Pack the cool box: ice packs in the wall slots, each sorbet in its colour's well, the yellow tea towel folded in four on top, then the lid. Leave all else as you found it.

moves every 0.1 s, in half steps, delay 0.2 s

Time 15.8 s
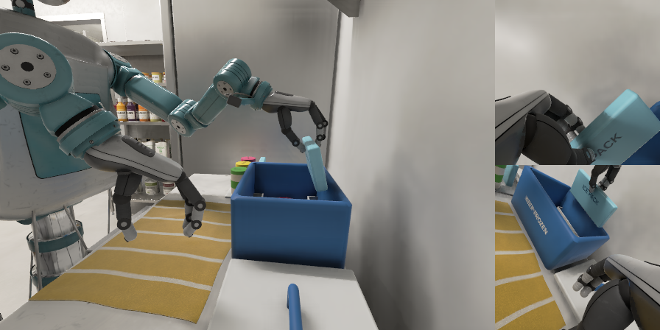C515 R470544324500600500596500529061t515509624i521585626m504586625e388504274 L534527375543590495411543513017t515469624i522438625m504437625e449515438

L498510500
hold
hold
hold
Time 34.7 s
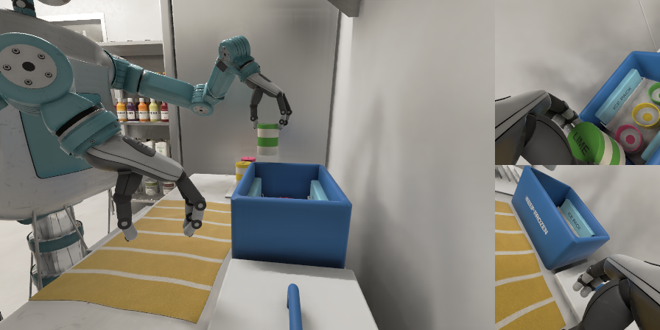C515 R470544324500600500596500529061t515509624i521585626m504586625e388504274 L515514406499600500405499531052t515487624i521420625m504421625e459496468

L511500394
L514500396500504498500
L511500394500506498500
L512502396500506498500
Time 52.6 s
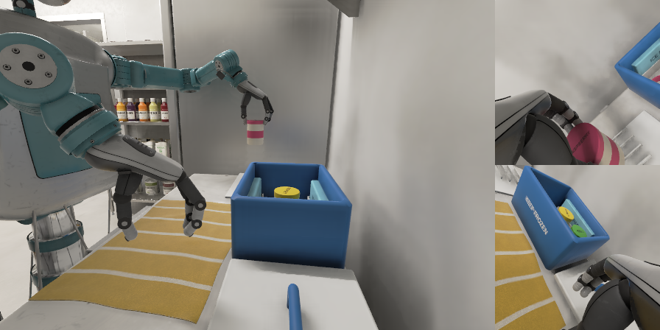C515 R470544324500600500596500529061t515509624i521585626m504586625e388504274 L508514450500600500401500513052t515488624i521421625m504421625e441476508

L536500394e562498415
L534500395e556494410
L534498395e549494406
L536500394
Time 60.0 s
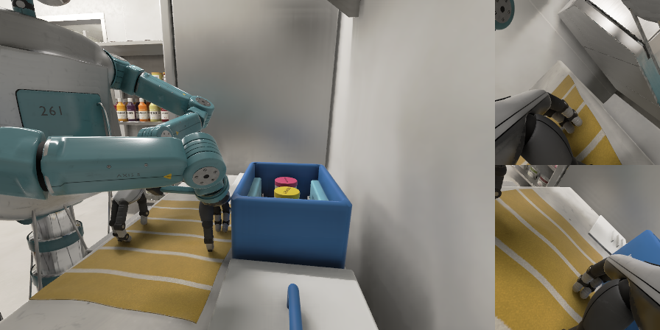C515 R483571364500600500516500599057t515510624i521582626m504581625e418514311 L433571372500600500515500599057t515490624i521417625m504418625e455507464

Ri500495500m500495500 Li500505500
Rt500505500i500495500m500495500 Lt500496500i500505500m500504500
Ri500495500m500496500 L502504501t500496500i500505500m500504500
Rt500505500i500495500m500495500 Lt500496500i500505500m500504500
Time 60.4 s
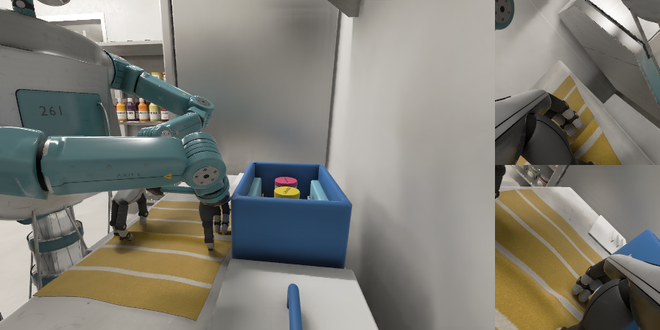C515 R483571364500600500516500599048t516513624i521577626m504576625e418514311 L433571372500600500515500599049t515486624i521422625m504423625e455507464

Ri500494500m500496500 Lt500496500i500505500m500504500
Rt500505500i500494500m500496500 L500506502t500496500i500505500m500504500
Rt500505500i500494500m500496500 Lt500496500i500505500m500504500
Rt500505500i500494500m500496500 Lt500495500i500505500m500504500
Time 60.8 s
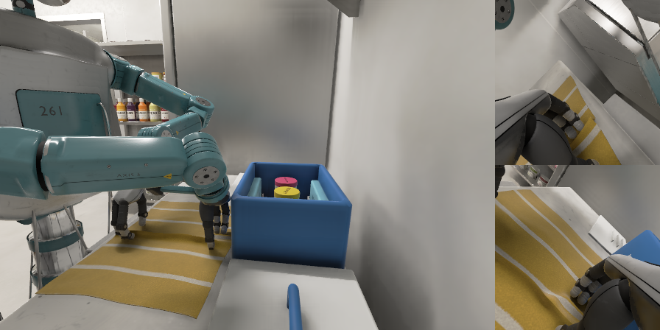C515 R483571364500600500516500599040t515516624i521571626m504571625e418514311 L433571372500600500515500599041t515483624i521427625m504428625e455507464

Rt500505500i500494500m500496500 Lt500495500i500505500m500504500
Rt500505500i500494500m500496500 Lt500495500i500505500m500504500
Rt500506500i500494500m500496500 Lt500495500i500505500m500504500
R500506498t500506500i500494500m500496500 Lt500495500i500505500m500504500
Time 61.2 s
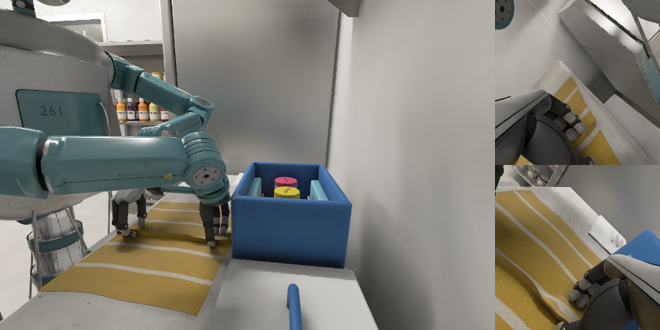C515 R483571364500600500516500599030t516520625i521564626m504566625e418514311 L433571372500600500515500599032t515479624i521432625m504433625e455507464

Rt499506500i500494500m500496501 Lt500495500i500505500m500504500
Rt499506500i500493500m500496501 Lt501494500i500505500m500504500
Rt499506500i500493500m500495500 L502506501t501494500i500505500m500504501
Rt500506500i500493500m500494500 Lt500494500i500506500m500504501
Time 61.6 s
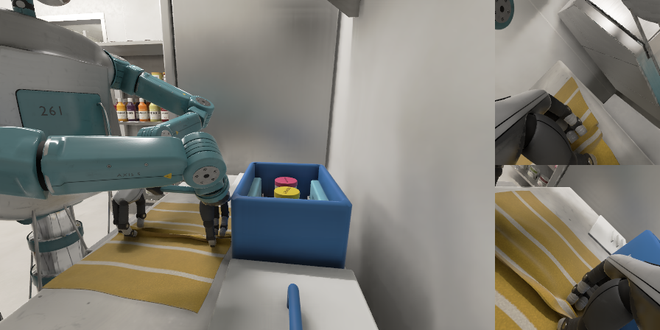C515 R483571364500600500516500599018t515526625i521557626m504561626e418514311 L433571372500600500515500599023t515475625i521437626m504437625e455507464

R500506498t500506500i500493499m500494500 Lt500493500i500507500m500505500
Rt500507500i500493498m500495500 Lt501493500i500507500m500506500
Rt500507499m500494499 L501506504t501493500i500507500m500506500
Rt499507499m500494499 Lt501493500i500508499m500506500
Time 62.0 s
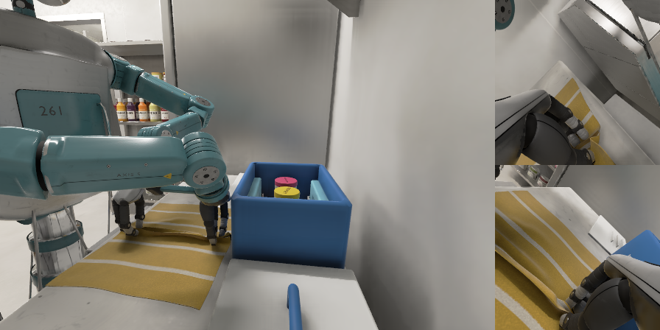C515 R483571364500600500516500599005t516532625i521550625m504554626e418514311 L433571372500600500515500599011t514469625i521443626m504443626e455507464

Rt499503499 Lt501493499i500508498m500506499
Rt500506498i500499499m500499499 Lt500493499i500507498m500506499
Rt500513496i499494497m500498498 Lt500494499i499504499m500502499
Rt501519494i499490496m500496497 Lt501487496i499509497m501504498
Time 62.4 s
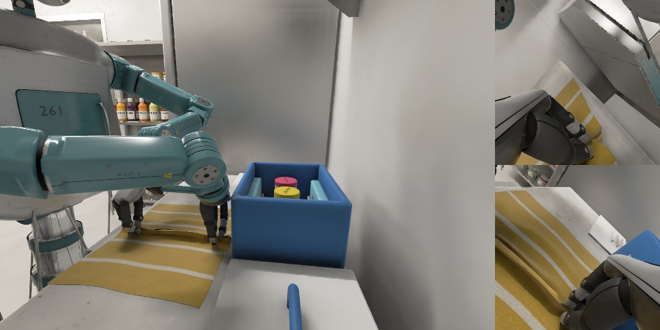C515 R483571364500600500516500599001t516533625i521549625m504550625e418514311 L433571372500600500515500599001t515465625i522449626m504448626e455507464

Rt501520493i498488495m500495497 Lt502480493i498513495m501507497
Rm500495498 Lt502478492i498514494m501508496
Li498514494
hold
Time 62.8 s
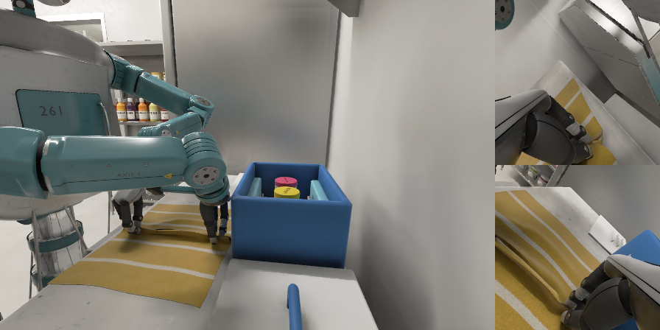C515 R483571364500600500516500599000t515534625i518549625m504550624e418514311 L433571372500600500515500599000t515464625i521450626m504449626e455507464

hold
hold
R500480498 L499482502
R501452498 L498454500
R502426493 L499426494500498500500
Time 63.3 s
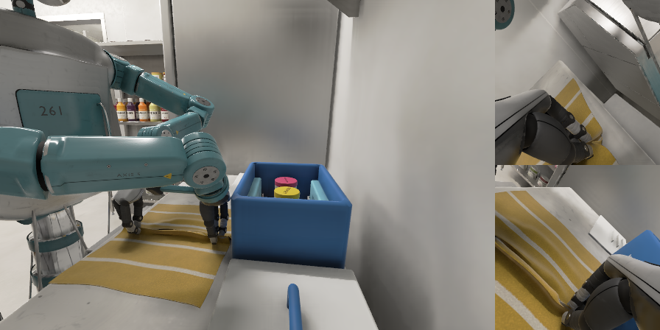C515 R483570364500600500516500599000t515534625i517549625m504549625e418514311 L433570372500600501515499599000t516463625i523450626m504449626e456506464

R499414486500498500500 L495414487
R496406476 L492408475
R494402468 L492404467500498500500
R491400465 L490402461e518442456
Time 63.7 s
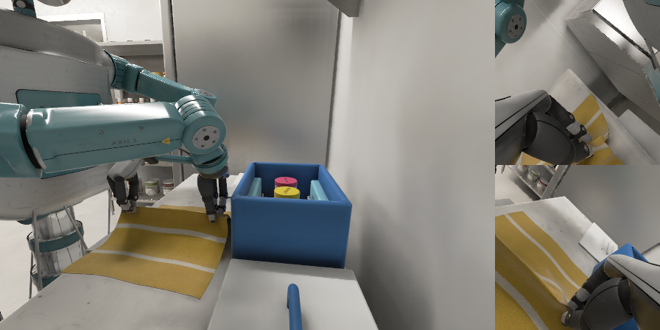C515 R482552362501600500515500599000t515534625i517549625m504549625e419507305 L433552369500600500514500599000t516463625i523450626m504449626e459498461

R491400465500498502500 L489402462
R493400465 L489402464
R494410468500498500500e504454476 L492412469
R497458495498498500500e506472492 L496458493492498502500
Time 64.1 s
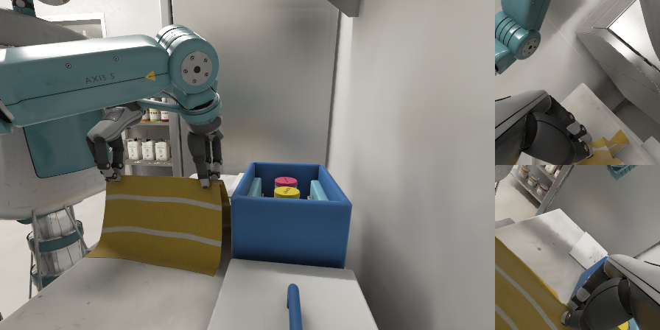C515 R481531354500600500514500599000t515534625i517549625m504549625e419498298 L430531361500600500513500599000t516463625i523450626m504449626e462486452

R501514522494500501500 L501512522486498503500
R507548546494500501500 L505548546484500504500
R509560555496500501500 L508562556486500501500
R508564558496500501500 L507566560488500501500
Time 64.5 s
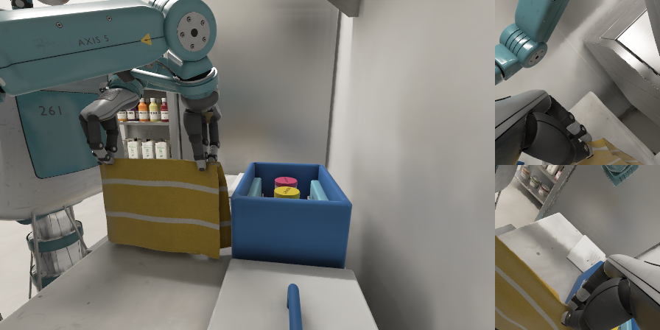C515 R481530357500600497514503599000t515534625i517549625m504549625e421497300 L430530364499600492513508599000t516463625i523450626m504450626e462488458

R508562558 L505564561490500502500
R508560560498500499500 L505562563490500502500
R508560560496500499500 L507562562490500500500
R508560560 L507562562490500500500
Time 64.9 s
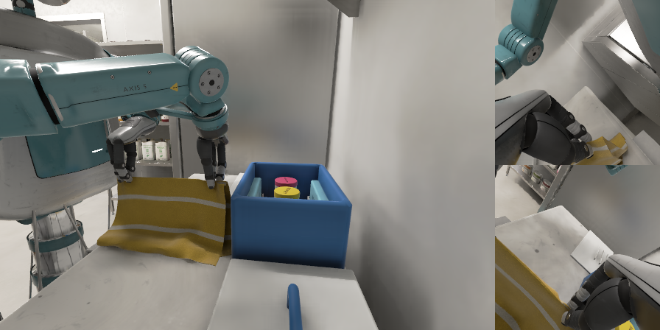C515 R482543370499600495513505599000t515534625i517549625m504549625e424502309 L432543377498599484512516598000t515463625i523450626m504450625e456498478

R508560560496500501500 L507562562490500502500
R508560560 L507562562490500502500
R508560560498500499500 L509562562490500502500e465492558
R508556558498500499500e509504562 L507558560492500502500e473482548
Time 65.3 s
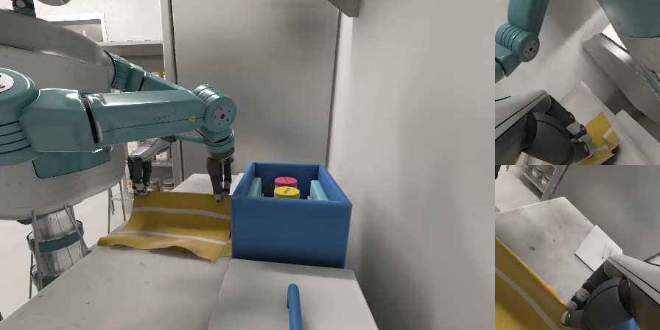C515 R484556383498600492513508599000t515534625i517549625m504549624e426506322 L434556390497597476512524596000t515463625i523450626m504450625e446501494

R509550555498500499500e511492561 L508550558492500502500
R508536550498500499500e511486555 L506538550
R508522539e507488546 L506524540
R505510521e504492526 L504512524
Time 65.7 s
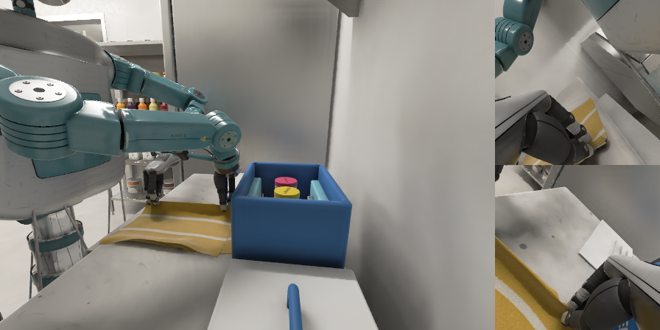C515 R486567395498599490513510599000t515534625i517549625m504549624e429505336 L435567402496595471512530595000t515463625i523450626m504450625e442497502

Re500496508 L500504508
hold
hold
hold
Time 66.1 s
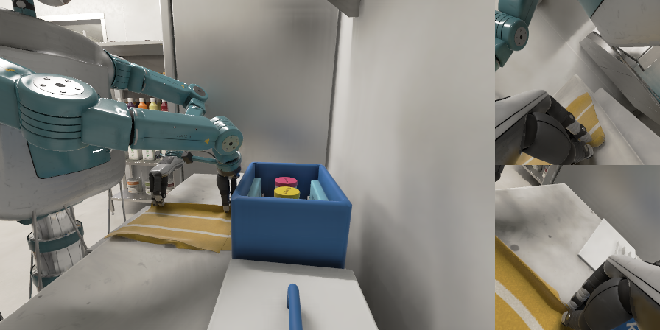C515 R486568397499599490513510599000t515534625i517549625m504549624e429504339 L436569405496596471512529595000t515463625i523450626m504450625e442494503

L498500500500500500500
hold
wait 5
R500500502 L498498500
R501498506t502514495i503493497m500501499 L499498504t501486495i498508497m500501499
